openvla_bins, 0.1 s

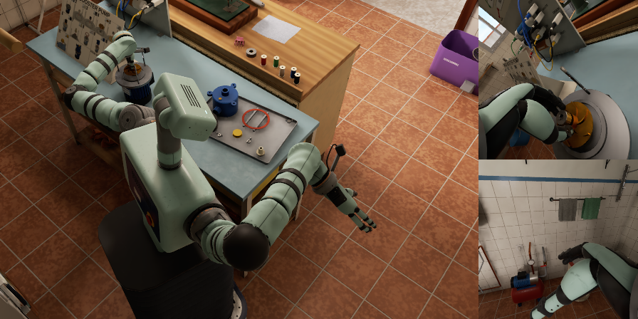R 305 124 1125, 68 30 67, 26 75 -61, 81, tips 13 -10 103, 18 89 104, 3 90 105. L -448 -397 1889, 0 62 78, 34 73 -59, 26, tips 12 -20 104, 21 -59 106, 5 -58 105. Base. Camera 1438, 1 -62 -79

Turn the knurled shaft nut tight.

128 128 128 128 128 128 255 128 128 128 128 128 128 128 128 128 128 128 128 128 102 95 81 128 127 128 128 129 128 128 129 128 128 128 128
